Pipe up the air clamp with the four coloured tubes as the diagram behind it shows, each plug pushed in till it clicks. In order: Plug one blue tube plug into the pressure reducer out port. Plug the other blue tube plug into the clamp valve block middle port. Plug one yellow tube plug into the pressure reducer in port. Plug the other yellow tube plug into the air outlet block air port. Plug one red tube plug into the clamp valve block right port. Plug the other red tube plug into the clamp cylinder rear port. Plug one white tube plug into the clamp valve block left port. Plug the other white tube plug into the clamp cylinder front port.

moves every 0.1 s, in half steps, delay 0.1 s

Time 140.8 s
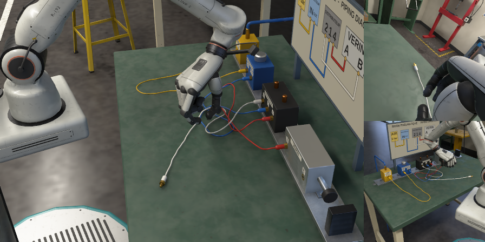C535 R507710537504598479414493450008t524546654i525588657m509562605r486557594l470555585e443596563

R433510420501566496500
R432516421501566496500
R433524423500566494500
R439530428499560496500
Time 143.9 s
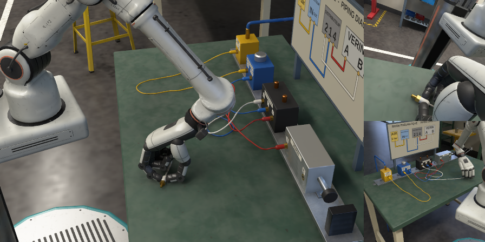C535 R482732502496598479403501523000t524550655i526581657m509562605r486557594l470555585e445602538

Rt501505498i501495498r500500496
Rt501506498i501495498m500500495r500500496l501501496
Rm500500495r500500496l501501496
Rm500500496r500500496
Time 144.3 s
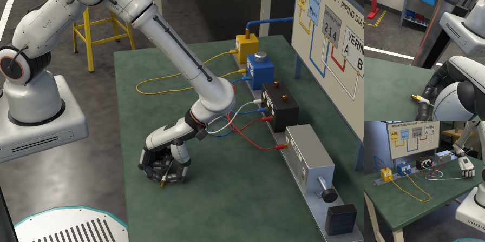C535 R482733502496598479403501523000t525551654i527579656m509561599r486557589l470556580e445602538

Ri500495498m500500496r500501496l500501497
Rm500500496r499501496l500501497
Rm500500496r499501496l500501497
R499500501m500501497r499501497l500501497
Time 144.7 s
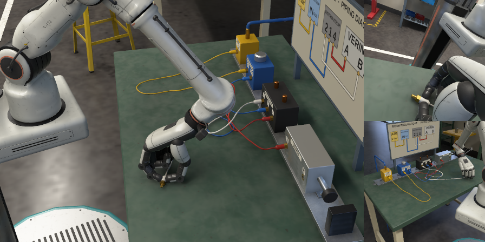C535 R482732502496598479403501523000t524552654i526579656m509561593r486558583l470558575e445602538

R499496501t501506497i501494497m500502498r500502498l500501498
R500486500t501509496i501492496m500502498r500502498
R503470500500496500500m500502498r500502498l500501499
R516446496500484500500t501509496i501491496r499502498
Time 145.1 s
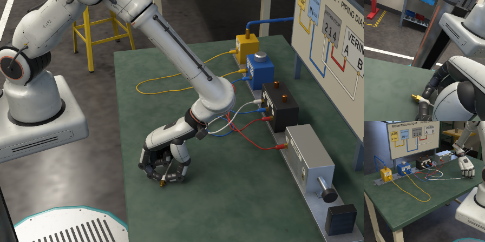C535 R482731502496598479403501523000t524552654i526579656m509563590r486560580l469559573e444600538

R534428491500472500500
R555422487499456499500
R571430483497440500500i502492496
R578450481496434501500
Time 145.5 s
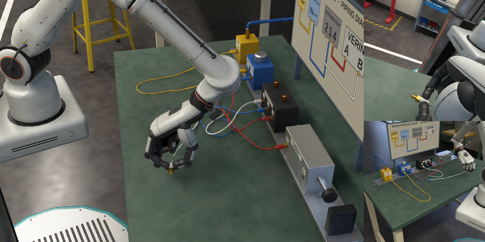C535 R492716500502598479400501497000t524552654i526579656m509564589r485561579l469560572e440596543

R579468480497434500500
R579482480496434499500
R579488480494434497500
R579496480497434497500
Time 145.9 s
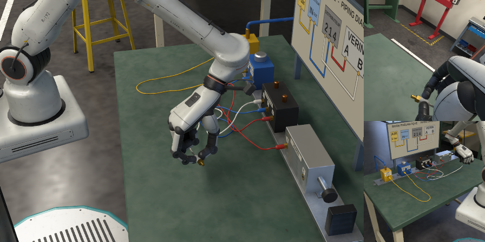C535 R509709496511598481413500450000t524552654i527579656m509564589r485561579l469560572e441596547

R579498477499432496500
R579500477497432494500
R579500480497432494500
R580506478497432494500
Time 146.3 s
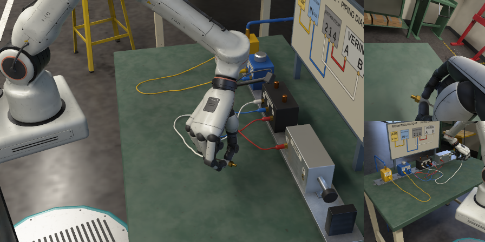C535 R527709491520597488448500415000t524552654i527579656m509564589r485561579l469560572e440595547

R580514476497434494500
R582528477500434494500
R586538481500436497500
R589542490500454503500
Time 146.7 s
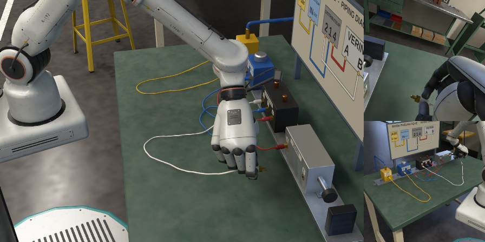C535 R545714487523597499494500400000t524552654i527579656m509564589r485561579l469560572e443599543

R586538501499476507500
R565522505497490506500
R540506505
R518496504
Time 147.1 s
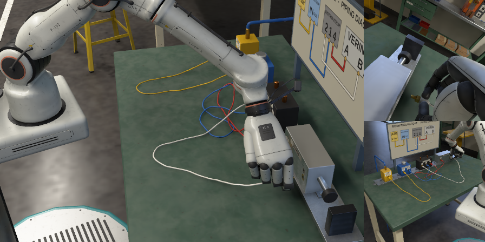C535 R561721487517599502511500401000t524552654i527579656m509564589r485561579l469560572e453610541

hold
hold
hold
hold
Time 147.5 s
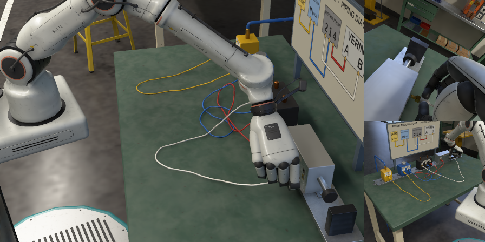C535 R563721487518598501511499401000t524552654i527579656m509564589r485561579l469560572e454610541

R500498500t503509496
R501496501499506501500
R506494503500510503500
R509496503
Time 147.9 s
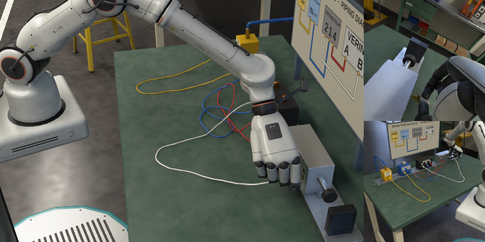C535 R564721488517598500508499400000t525552654i527579656m509564589r485561579l469560572e455612541

R509498503
R509496503500502500500
R509496503
R509498503
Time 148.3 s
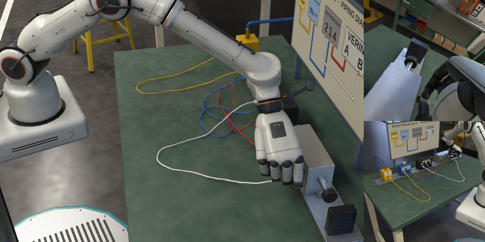C535 R566721488517599500506499400000t524552654i527579656m509564589r485561579l469560572e457614541

hold
hold
hold
Rt503514494i502488494
Rt503515493i502487493
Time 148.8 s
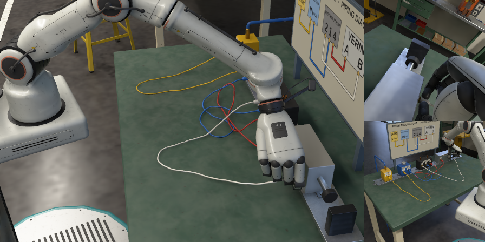C535 R566721488517599500506499400000t524553654i527579656m509564589r485561579l469560572e457615541

R503496503i502486493
R506496506t504515493
R509496506499502499500
R511494506
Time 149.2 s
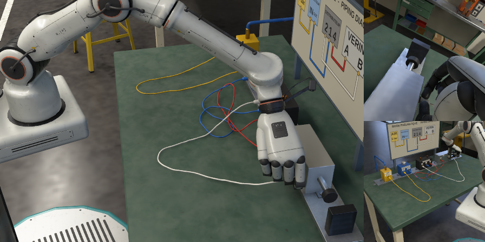C535 R567721488517598500505499400000t524553654i527579657m509564589r485561579l469560572e457615542

R516494507
R518496507500500500500
R518496507
R514496506
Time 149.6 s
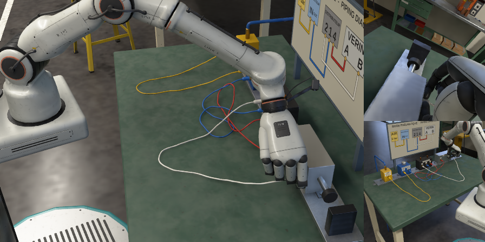C535 R568721488517599500504499400000t523553654i527579657m509564589r485561579l469560572e458617542

hold
Rt504514493i502485491
hold
hold
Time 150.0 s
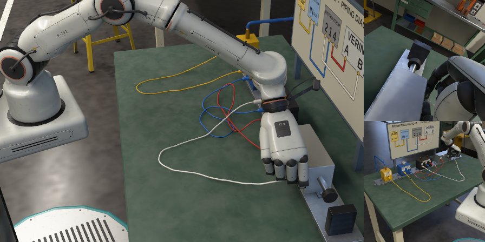C535 R569721488518598500504499400000t521554654i529578656m509564589r485561579l469560572e459617542

R506498506499496501500
R501498504
R497498503499496501500
R494498503
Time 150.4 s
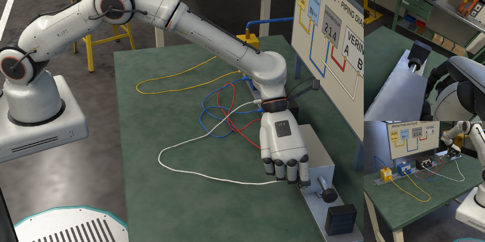C535 R568721488517599499505499400000t521553654i529578656m509564589r485561579l469560572e458616542

hold
R496498504501498501500
hold
hold
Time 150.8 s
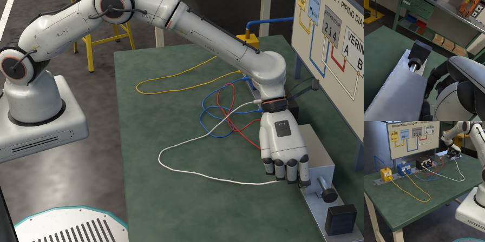C535 R568721488516599500506499400000t522553654i530578656m509564589r485561579l469560572e458616542

R494498503
R493498504
hold
R494498503
hold
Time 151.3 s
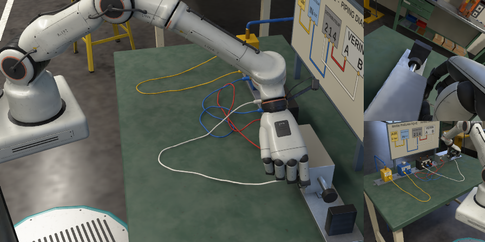C535 R568721488516599500506499400000t523553654i530579656m509564589r485561579l469560572e458616542

hold
Rt502507497i499492496
R497498503t499500500i500499500
Rt500499500i500501500
Rt500498500i501502500
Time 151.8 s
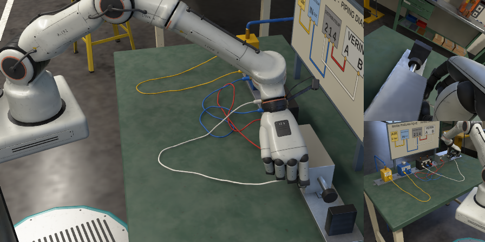C535 R568720488516599500506499400000t522552654i529580657m509564589r485561579l469560572e458616542

Rt500498500i500502500
R496498501t500497500i500502500
R492488500t501492500i499510500m500498506r500498505l501497503
R483476497t501486502i497516499m500497510l500498504
R466460495t500486502i496515500m500498511r501496506l501497508
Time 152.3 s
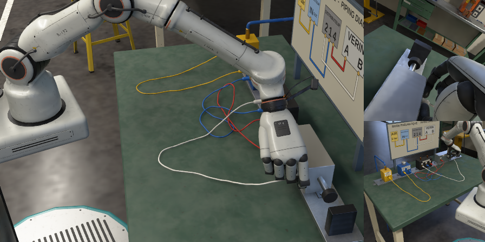C535 R567719489516599500507499400008t523546654i529588657m509563593r486559582l469558574e456614542

R448448493t500491501i496508500m500500509r500499508l501499505
R424442489m500501506r500499506
R409442486t501499499r500501505l501500502
R404440486i499500500r500500503l500500502
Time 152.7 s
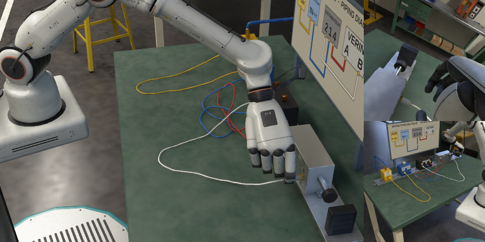C535 R554709486517599500507499400025t523534656i524599657m509562604r486557590l469556580e444599543

R408438488m500500501r500500503l500500502
R416444488l500500502
R431452490503500503500l501500502
R450468493
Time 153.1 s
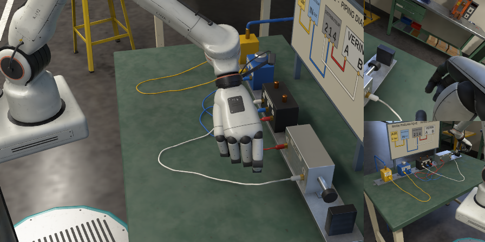C535 R536697484517598500507499400025t524534655i523599657m509562605r486557594l469556583e428587544

R470480496l501499501
R487490499
hold
hold
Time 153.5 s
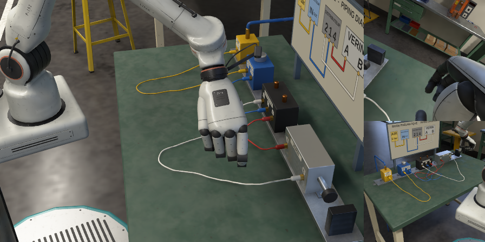C535 R530693483517599501507500400025t524534655i523599657m509562605r486557594l470555585e424585545

hold
hold
hold
hold
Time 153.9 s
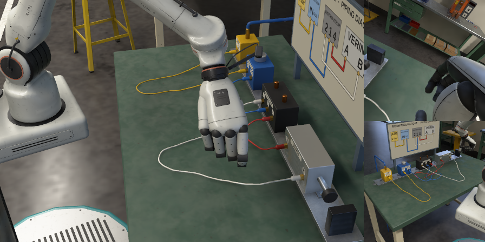C535 R530693483516599501507500400025t524534655i523599657m509562605r486557594l470555585e425585545

hold
hold
hold
hold
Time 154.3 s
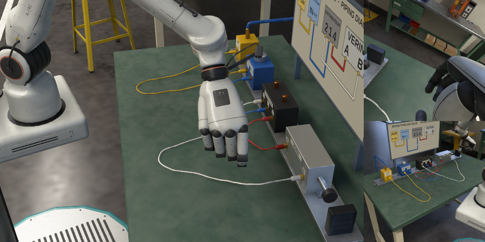C535 R530693483516599501507500400025t524534655i523599657m509562605r486557594l470555585e425585545

hold
